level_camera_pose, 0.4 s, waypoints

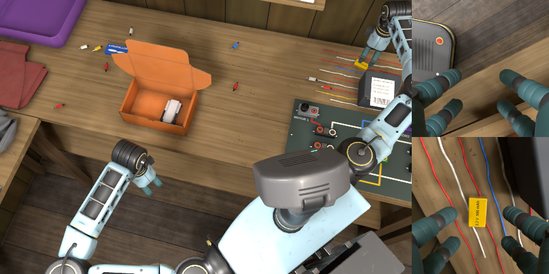R 547 1108 801, 0 100 0, -53 0 -85, 45, tips 18 -31 131, 19 31 131, -19 31 131, -19 -31 131. L -220 1054 320, 0 100 -1, -71 1 70, 38, tips 19 27 131, 19 -27 131, -19 -28 131, -19 27 131. Base. Camera 1181, -4 91 40, 100 4 0
R637777450500600500447500415045t500500500i500500500m500500500r500500500 L445763330500600499429501570038t500500500i500500500m500500500r500500500 B500500500

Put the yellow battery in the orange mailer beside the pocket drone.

R636792453500600500442500418046 Li500499500
